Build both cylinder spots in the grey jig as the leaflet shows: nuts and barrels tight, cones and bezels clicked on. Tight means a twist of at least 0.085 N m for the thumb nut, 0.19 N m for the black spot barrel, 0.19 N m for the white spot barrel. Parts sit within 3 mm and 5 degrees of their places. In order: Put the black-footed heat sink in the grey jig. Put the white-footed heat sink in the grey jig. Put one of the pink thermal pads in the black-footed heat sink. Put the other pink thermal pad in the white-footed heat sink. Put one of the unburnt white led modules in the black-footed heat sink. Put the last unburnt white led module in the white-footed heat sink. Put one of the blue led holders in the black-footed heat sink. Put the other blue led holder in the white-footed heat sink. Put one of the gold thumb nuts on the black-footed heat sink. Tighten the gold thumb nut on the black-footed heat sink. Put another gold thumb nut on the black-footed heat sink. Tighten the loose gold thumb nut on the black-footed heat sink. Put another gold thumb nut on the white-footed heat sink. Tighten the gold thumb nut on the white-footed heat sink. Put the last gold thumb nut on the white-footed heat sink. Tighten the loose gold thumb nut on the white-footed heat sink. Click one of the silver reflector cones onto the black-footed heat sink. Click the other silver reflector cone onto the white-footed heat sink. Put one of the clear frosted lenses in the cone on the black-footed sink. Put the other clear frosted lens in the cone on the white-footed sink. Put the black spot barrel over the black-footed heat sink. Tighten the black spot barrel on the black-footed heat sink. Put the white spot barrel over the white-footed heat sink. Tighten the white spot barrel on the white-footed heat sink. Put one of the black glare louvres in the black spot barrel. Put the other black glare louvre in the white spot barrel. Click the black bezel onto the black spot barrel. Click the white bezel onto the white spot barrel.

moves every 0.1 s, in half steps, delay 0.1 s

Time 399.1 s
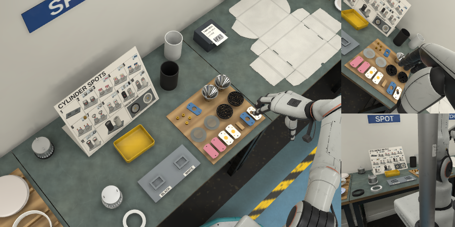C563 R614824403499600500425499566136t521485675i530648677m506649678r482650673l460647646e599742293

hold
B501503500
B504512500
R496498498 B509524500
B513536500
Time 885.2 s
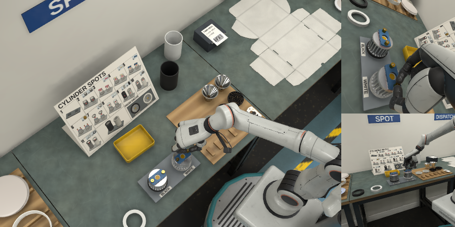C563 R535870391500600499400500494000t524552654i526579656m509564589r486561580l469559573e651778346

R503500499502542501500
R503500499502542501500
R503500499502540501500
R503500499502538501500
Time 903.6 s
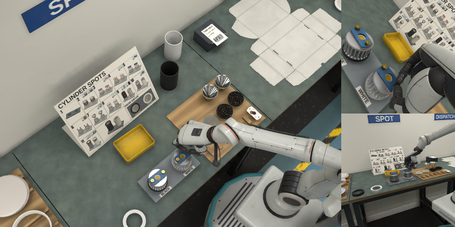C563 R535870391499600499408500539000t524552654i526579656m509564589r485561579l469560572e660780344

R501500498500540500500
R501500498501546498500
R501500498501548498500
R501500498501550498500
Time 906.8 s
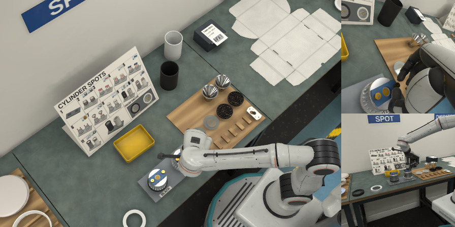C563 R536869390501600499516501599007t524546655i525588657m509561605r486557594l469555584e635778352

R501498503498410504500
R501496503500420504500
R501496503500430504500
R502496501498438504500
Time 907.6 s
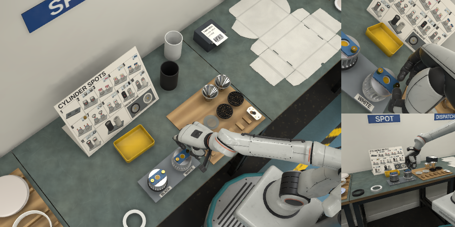C563 R536869391502600500420502560007t524546655i525588657m509561605r486557594l469555585e660780346

R499498502499460502500
R499498502499460502500
R499498502497460501500
R499498502497460501500
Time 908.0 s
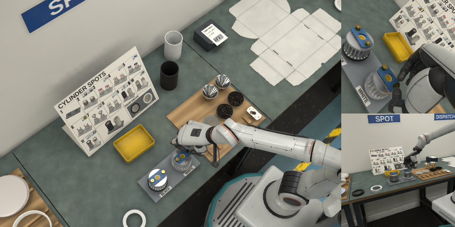C563 R535869391501600500405501532007t524546655i525588657m509561605r486557594l469555585e659780344

R499500502497458501500
R499500502497454501500
R497498501497450501500
R498498499497450501500
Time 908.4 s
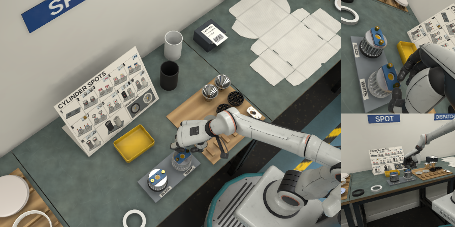C563 R535869391501600500400501499007t524546655i525588657m509561605r486557594l469555585e653779345

R500500500497444501500
R500500500496434498500
R498500499496426498500
R498500499496418498500
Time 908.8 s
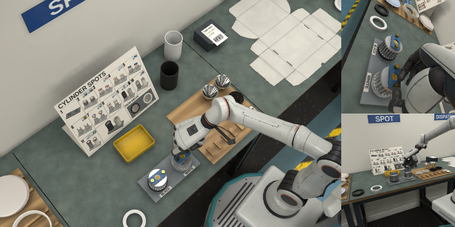C563 R534869391500600501410500456007t524546655i525588657m509561605r486557594l469555585e642778351

R498500499496412498500
R498500499497410496500
R499502497497418496500
R501506498497442496500
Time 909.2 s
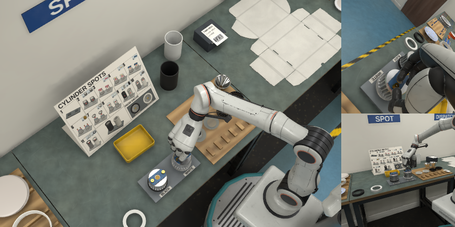C563 R534869391498600501456500410007t524546655i525588657m509561605r486557594l469555585e626780363

R503508499497466496500
R503504499498486499500
hold
hold
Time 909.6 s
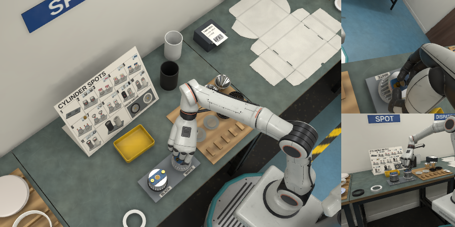C563 R534870390498600500485499401007t524546655i525588657m509561605r486557594l469555585e618783368

Rt500504500i500496500
Rt501505500i501495500
Ri501495500
Rt500503500i500495500
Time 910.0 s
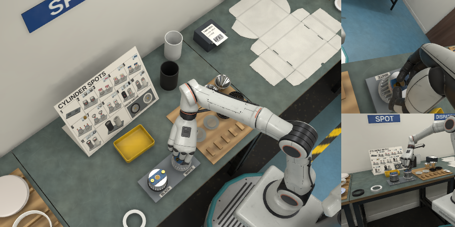C563 R534870390499600499485499401002t524550655i526584657m509561605r486557594l469555585e618783368

Rt500498500i500495500
Rt500500499i500499499
Rt501503497i501496497m500500498r500500498l501500498
Rt501508496i501494496m500500495r500500496l501501496
Rt501508496i501492496r500500496
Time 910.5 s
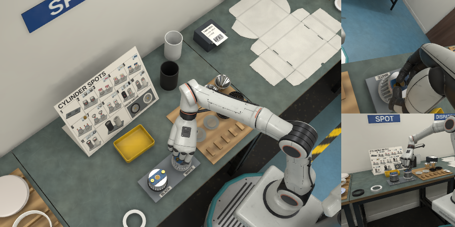C563 R534870390499600499485499401000t524550654i526581657m509561604r486557593l470555584e618783368

Rt501508497m500500495r500500496l501501496
Rm500500496r500500496l501501497
Ri501493497m500500496r500500496l501501497
Rt501508497m500500496r500501496l500501497
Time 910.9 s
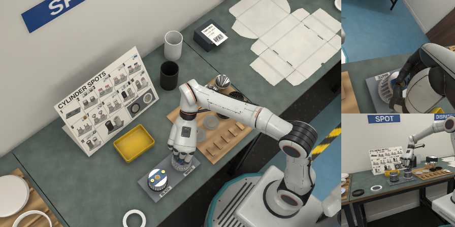C563 R534870390499600499485499401000t524552654i526580656m509562598r486557588l470557579e618783368

R503498499500512500500i501492496m500500496r500501496l500501497
R502498501500546500500m500500496r500501496l500501497
R504498502500574500500m500501496r499501497l500501497
R505498503499586502500
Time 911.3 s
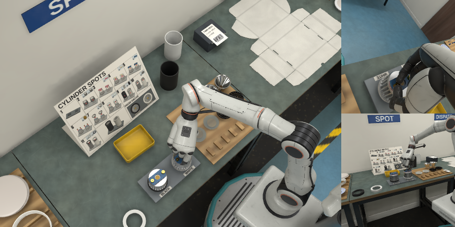C563 R534870390499600500470499405000t524552654i526580656m509562593r486558583l470558575e621781366

R504498502499590502500m500502498r499502498
R504498502501588503500
R506498501503584504500
R506498501503572504500i501493497r500502499l500500499
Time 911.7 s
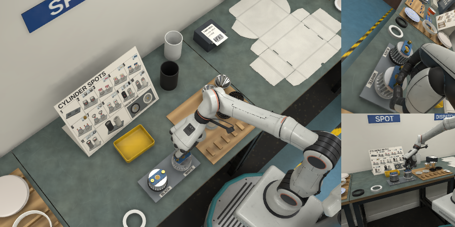C563 R534870391501600498418500443000t523552654i526580656m509564589r486560580l469559573e637778355

R504498500502562505500
R503498499503558504500
R504498500502550501500
R503498499502544501500
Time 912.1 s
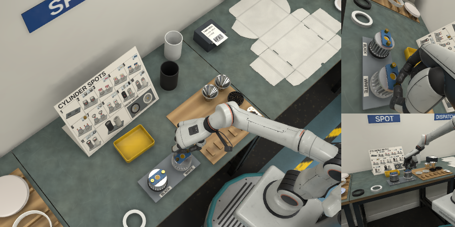C563 R535870391500600498401500490000t523552654i526580656m509564589r486561579l469559572e650778346

R503500499504542502500
R503500499504542502500
R503498499501542503500
R503498499499540502500
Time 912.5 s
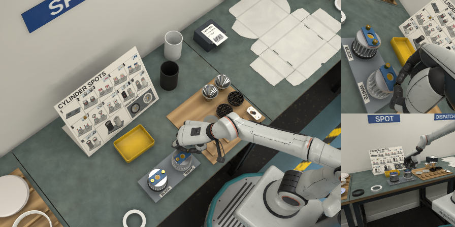C563 R535870391500600499403500523000t523552654i526580656m509564589r486561579l469559572e658780344

R503500499500538500500
R503500499503538499500t503508497i502492496
R501500498503540499500
R501500498500544500500
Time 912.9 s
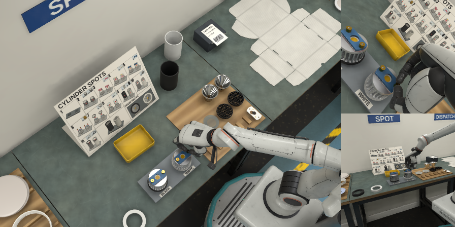C563 R536870391499600499414500551000t524552654i526580656m509564589r486561579l469559572e661780344

R501500498500548500500
R501500498501550498500
R501500498501560498500
R501500498499578497500
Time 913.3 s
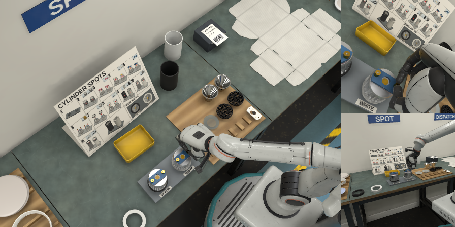C563 R536870391498600499438500578000t524552654i527580656m509564589r486561579l469559572e659780348

R501500498499586497500
R499500497500588496500
R499500497500588496500
R499502497500588496500
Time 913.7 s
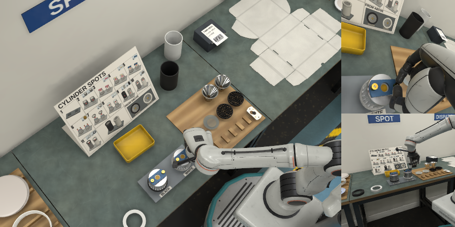C563 R536870390498600499495501600000t524552654i527580656m509564589r486561579l469559572e644778352

R499502497500562496500
R501502498499526497500i501492496
Rt501503499i500496499
Rt500499500i501500500
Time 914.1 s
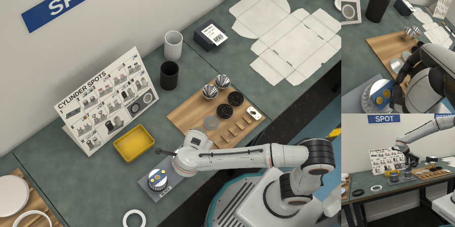C563 R536870390498600500540501592000t524553654i527580656m509564589r486561579l469559572e629779352

Ri500501500
Rt500498500i500502499
Rt500497500i499502499
Rt500495500i500503500
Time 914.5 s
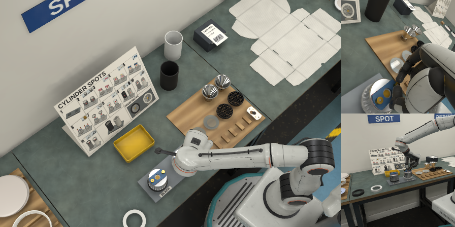C563 R536870390499600499540501592000t524551654i527582657m509564589r486561579l469559572e628779352

Ri499505500m500498507r500497504l501498505
R502498501m500499508r500496506l500498504
Ri499502500m500500508r500499507l501498508
Rm500500508r500499504l501499504
